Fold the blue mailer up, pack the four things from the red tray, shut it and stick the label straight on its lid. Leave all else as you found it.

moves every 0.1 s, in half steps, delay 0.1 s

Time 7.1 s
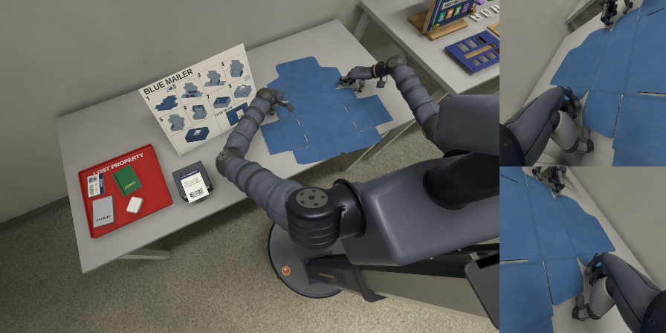C568 R614718441494600503412493546027t515517607i517575607m506544575r490540566l478539559e661672356 L525719414503600506453507412027t515482607i516425607m506456574r490460566l479461560e478664318

R492472497 L510472502
R487468495 L514468503t503498499
R482464493t504502498 L518462505
R472460491 L527456508t504498498
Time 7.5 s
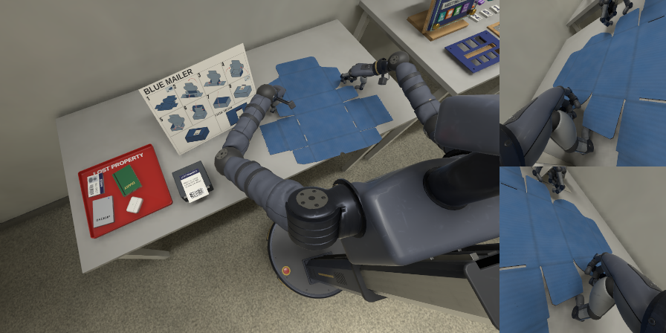C568 R613713441494600504412493546027t515517607i517575607m506544575r490540566l478539559e662671356 L526713414503600506453507412027t515483607i516425607m506456574r490460566l479461560e478662319

R465458489 L537456509
R454462486 L546460514t504497498
R445468483t505501499 L555466517t504498499
R435478479 L565476518
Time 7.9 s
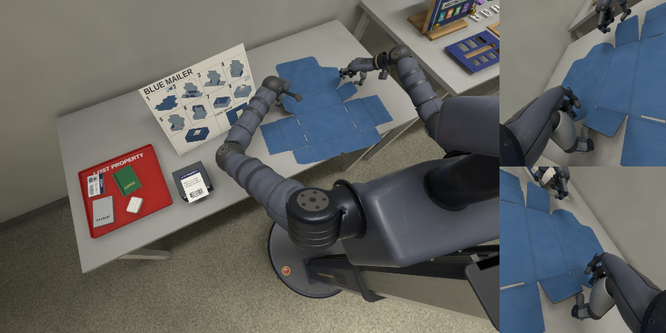C568 R606703439494600504412493546025t516519606i517575607m506544575r490540566l478539559e661670357 L533703416503600507453507412025t517480606i516425607m506456574r490460566l479461560e481659324

R430488479 L570486521e540492536
R426502477t502499500 L574500523t501501501e549496536
R424514476t501498501 L577514523t501502501e557502534
R433532476503500506500t500498501 L569532520507500496500
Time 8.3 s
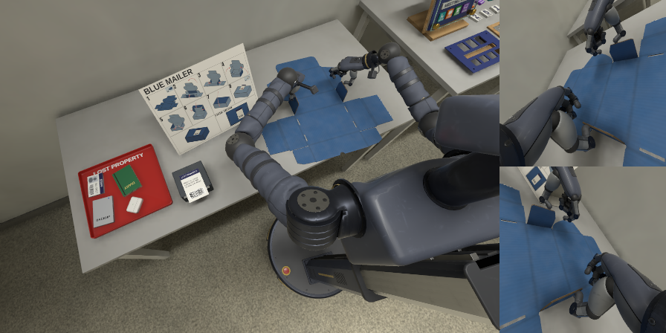C568 R591701434494600503412493546024t520520605i517575607m506544575r490540566l478539559e655672358 L548701421503600506453507412024t518480605i516425607m506456574r490460566l479461560e491658332

R448548480510500516500t499498501 L553548515517500492500t500502501
R469556488512500524500t498499501 L530558508524500488500t499501501
R490554496514500526500t497499501 L510556502526500486500t498501501
R503542500509500519500t497499500 L496542498520498489500
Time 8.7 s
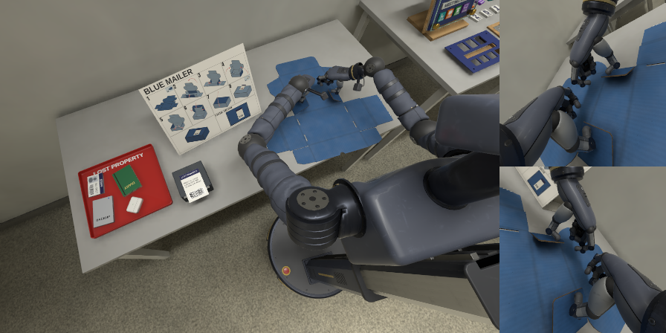C568 R581711431482598509413479545026t519518606i517575607m506544575r490540566l478539559e653680350 L558711424510598518454521414026t518481606i516425607m506456574r490460566l479461560e496667328

R506526500505502509500t497499500 L496524498t498501500
R506490503500502500500t498500500 L493490498499500501500
R513452505495500491500 L489452497491500505500
R530418505492500483500 L473418487483500508500
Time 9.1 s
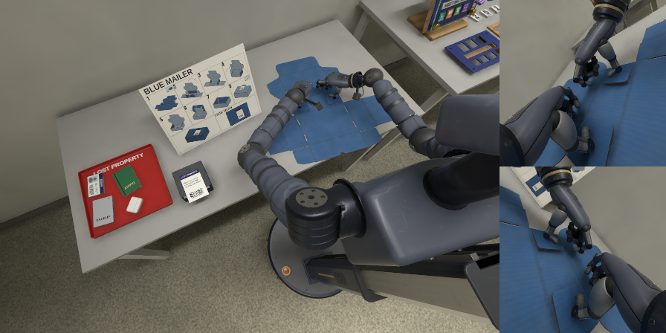C568 R582713432477597512415474545026t515518606i517575607m506544575r490540566l478539559e654680350 L557713424512597523455525414026t516482606i516425607m506456574r490460566l479461560e494667327

R550402500489500477500 L458400471477500511500
R575420478489500480500t501500500 L450418439480500511500t500499500e435450493
R597458448492500486500 L450458401487502507500
R606494426 L455494377490502504500
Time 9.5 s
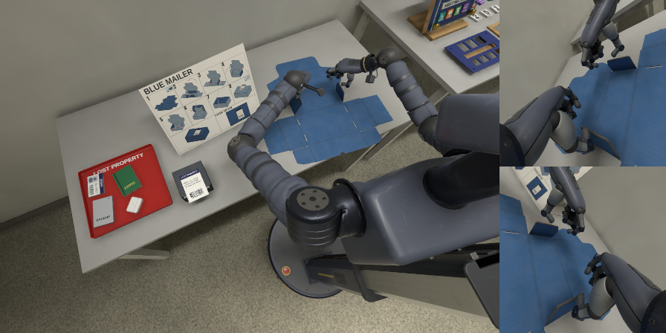C568 R595696429491599505412490547026t516518606i517575607m506544575r490540566l478539559e665673352 L548696414505599510454511412026t516482606i516425607m506456574r490460566l479461560e481659325

R605508416497500497500 L461508369
R598522409497498497500 L472522369496500501500
R588536404 L483538369
R580546399 L492546370
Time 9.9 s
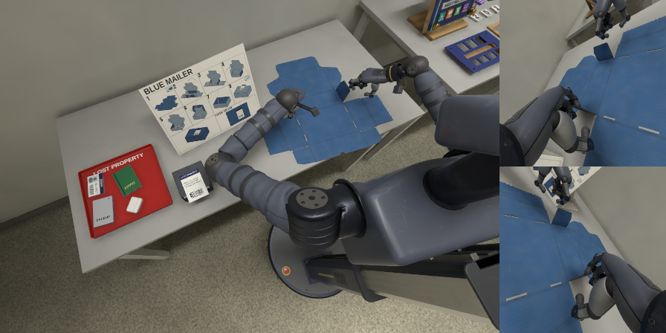C568 R617699411494600504412493547026t516518607i517575607m506544575r490540566l478539559e687673334 L540699387503600507453508412026t516481606i516425607m506456574r490460566l479461560e467662306

R577550398e580482384 L494548370
R567552408e560482392 L498552385
R553556422 L501558405
R529558447 L506558439
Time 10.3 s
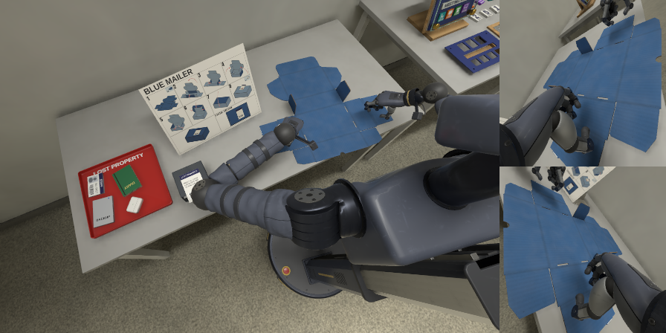C568 R632709390494600504412492546026t516518607i517575607m506544575r490540566l478539559e700670311 L539709362503600507453508412026t516481606i516425607m506456574r490460566l479461560e461665287

R509556472 L509556472e506518478
R499542490 L507542493e507512496
R497520497
hold
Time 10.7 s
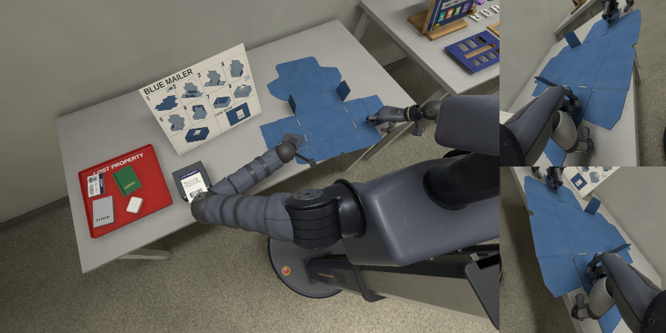C568 R634719385494600504412493546026t516518607i517575607m506544575r490540566l478539559e700671307 L540719356504600506453507412026t516481606i516425607m506456574r490460566l479461560e462668284

hold
R499500499 L501500499
R497504497 L504504502
R494506497 L506506500
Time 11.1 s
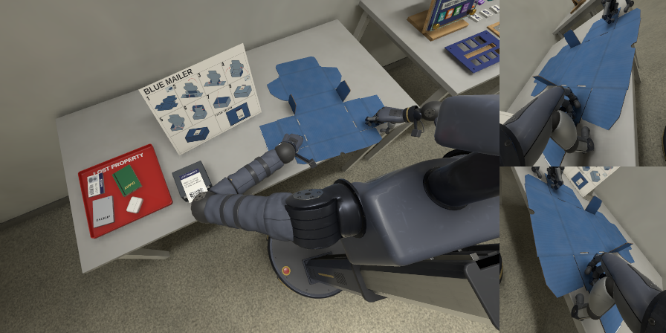C568 R634719385494600504412493546026t516518607i517575607m506544575r490540566l478539559e700671306 L541719356503600506453507412026t516481606i516425607m506456574r490460566l479461560e462668284

R493504496 L507504502
R490504496 L508504500
R489504497 L508502503
R490502498 L508502503t501501500
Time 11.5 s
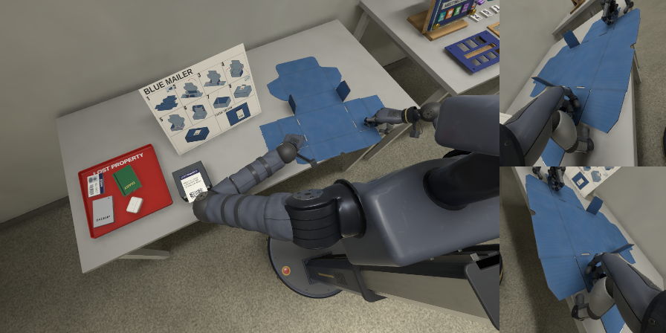C568 R632719384494600504412493546026t516518606i517575607m506544575r490540566l478539559e699672307 L542720356503600506453507412025t515481606i516425607m506456574r490460566l479461560e463669285

R493498498t501501500 L506498503
R496494498t502501500 L504492502
R496488498 L504486502t503500500
R494482497 L506480500
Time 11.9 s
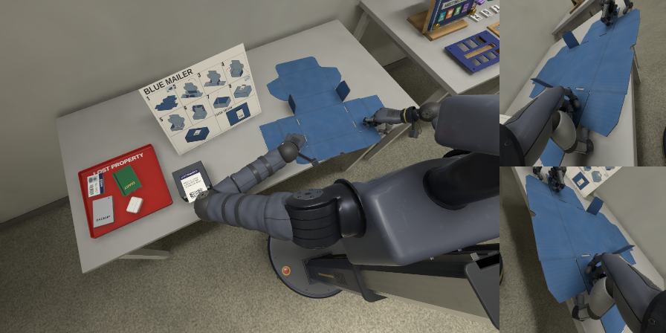C568 R631719384494600503412493546027t515518607i517575607m506544575r490540566l478539559e699672307 L543719356503600506453507412027t515483607i516425607m506456574r490460566l479461560e463669286

R493476496t503502499 L507476502t504499500
R492472497 L510472502t504498500
R486466497 L515466505
R480462494 L521462505t504497499
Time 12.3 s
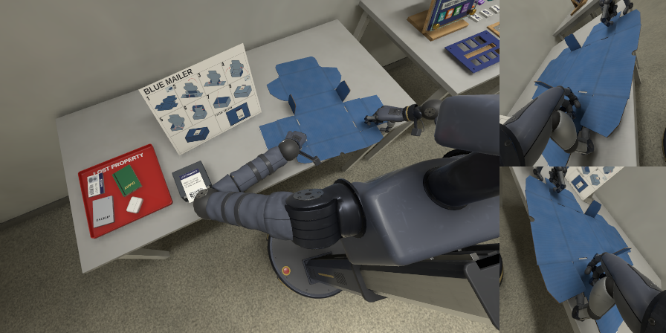C568 R631714383494600504412493546027t515518607i517575607m506544575r490540566l478539559e701670308 L543714357503600506453507412028t515483607i516425607m506456574r490460566l479461560e463668288

R471460489t504503498 L530458508
R463460488 L538458511
R452464485499502501500t505503499 L551462515t505497499
R442470483 L559468518t505497499
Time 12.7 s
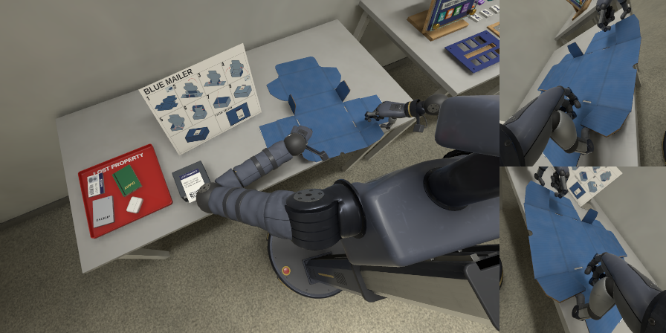C568 R625705381494600504411493546024t516520606i517575607m506544575r490540566l478539559e700670312 L549705358503600506453507412027t515482607i516425607m506456574r490460566l479461560e467669296

R434482480t504500500 L567480521
R428492477e460540522 L572492523
R424508476t501498501e450548517 L574506523e565524554
R424520476501500501500e448548506 L574520523503500500500t500501501e564524541
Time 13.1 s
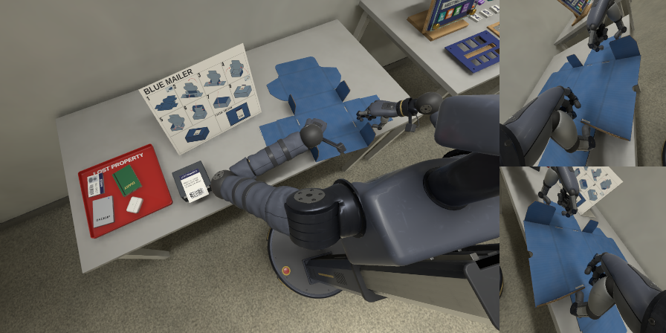C568 R611701377494600503412493547023t519521605i517575607m506544575r490540566l478539559e692677317 L563701363503600506453507412024t519479605i516425607m506456574r490460566l479461560e480675308

R438538479505500511500e464540477 L563538520511500495500e548532507
R454552483511500520500t499498501 L546552514520498489500t498501501e528538471
R478558491514500526500t498498501 L523556503526498486500t498502501e503536445
R496550496514500526500t498499501 L504552496526500486500t498502500
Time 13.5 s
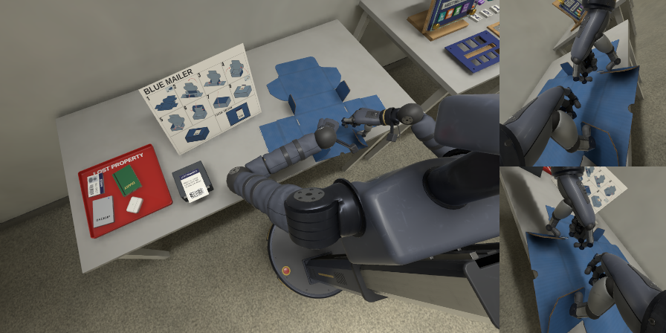C568 R599709374485599508413483546025t519519606i517575607m506544575r490540566l478539559e687683309 L575709367508599515454517413024t518480606i516425607m506456574r490460566l479461560e487681305

R506536500510500516500t498499500 L496538496517500492500t498502500
R506514503t498499500 L496514498506500497500
R507478504497500494500 L492478500494500503500
R515444507493500487500 L483444497489500505500
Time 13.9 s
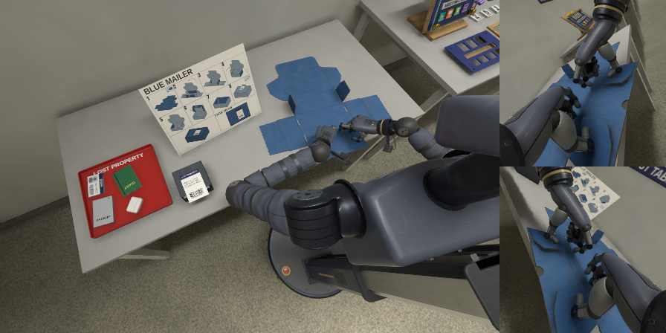C568 R599715374476596513415473545026t516518606i517575607m506544575r490540566l478539559e689682305 L575715366512596524455527415026t516482606i516425607m506456574r490460566l479461560e485683300

R529414513491502481500 L466416494483500508500
R546406522489502480500t500501500 L449408490477500511500
R570434538490504484500e533452549 L420432491481496509500t500499500
R591468554493508490500e538452519 L394466493487492507500
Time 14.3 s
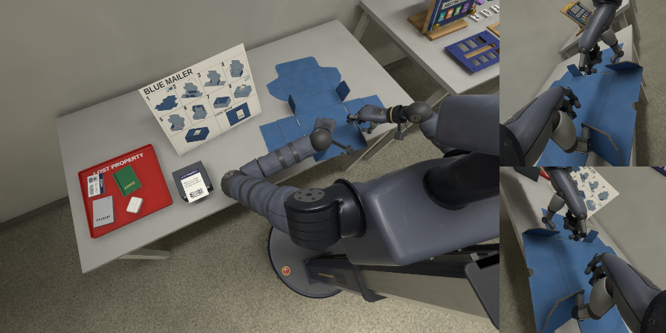C568 R608698377489599507413487547026t516518607i517575607m506544575r490540566l478539559e695674317 L566698364506599512454513412027t516482606i516425607m506456574r490460566l479461560e478673307

R600490565496510493500e537456504 L378490494493490504500
R597500570497510494500e527466502 L377502499496492501500
R589516578 L379516513497494500500
R580528587499504499500 L385528527499496501500
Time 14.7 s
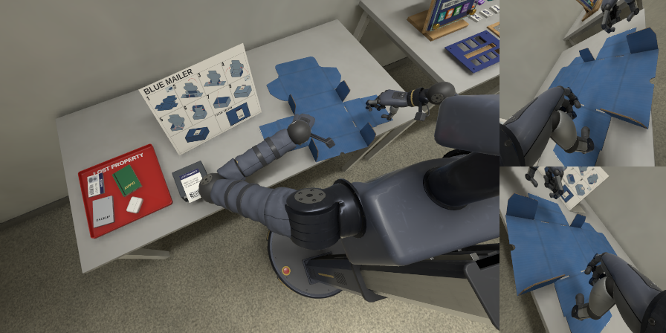C568 R628696391494600504416493553026t516518607i517575607m506544575r490540566l478539559e700667318 L541696364504600507460508409026t516481606i516425607m506456574r490460566l479461560e461663293

R573536594 L389536537
R566540595 L393538541e470460465
R556540585 L406540537
R545542568 L423542529
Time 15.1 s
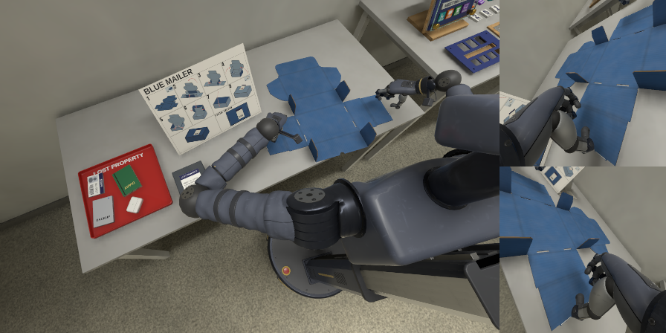C568 R644704411494600503416493554026t516518607i517575607m506544575r490540566l478539559e696668327 L518704372503600506461507408026t516481606i516425607m506456574r490460566l479461560e454655285

R527546540 L453546517
R511544517 L480544508
R503528503 L497528500
hold
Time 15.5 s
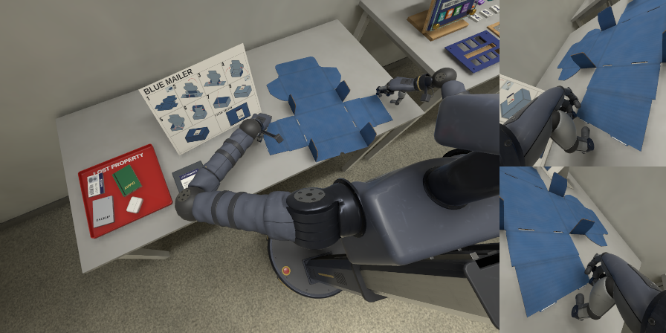C568 R649713418494600503416493554026t516518607i517575607m506544575r490540566l478539559e692670330 L509713375503600506461507408026t516481606i516425607m506456574r490460566l479461560e455656283

hold
hold
R499514499 L500514500
R496528498 L499528499
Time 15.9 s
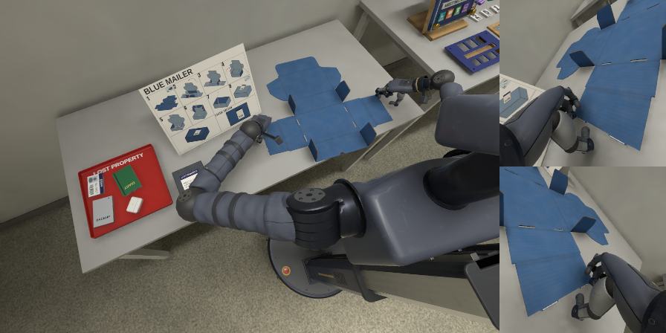C568 R649713418494600504416493554026t516518607i517575607m506544575r490540566l478539559e692670329 L509713375503600507461507408026t516481606i516425607m506456574r490460566l479461560e455656283

R496532498 L499532499
R499526499 L500526500
R497516497 L504516502
R493506498 L508506503
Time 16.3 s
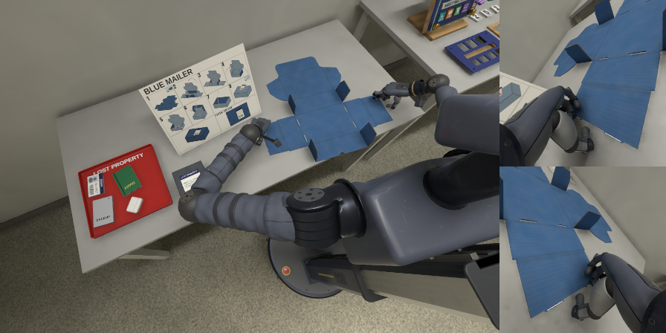C568 R648719418494600504416493554026t516518606i517575607m506544575r490540566l478539559e691672329 L509719375503600507461507408026t516481606i516425607m506456574r490460566l479461560e456658283

R492504497 L508504503
R489502497t501500500 L508502503
R493498498 L507498502
R496492498 L504492502t501501501
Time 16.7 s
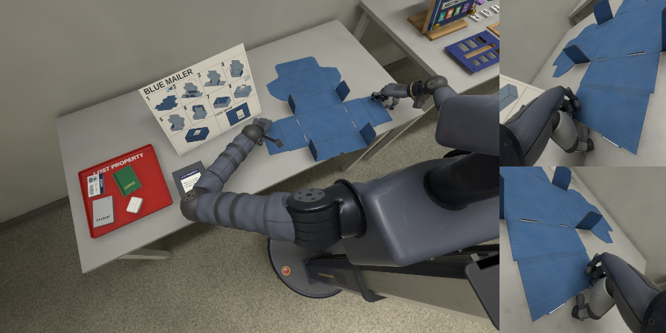C568 R647719417495600504416493554026t515518606i517575607m506544575r490540566l478539559e691673329 L510719375502600507461507408026t515481606i516425607m506456574r490460566l479461560e457659284

R496484498 L504484502t502500500
R494478497t503501500 L506478500t503500500
R492474497 L508474500
R489470497 L511470503
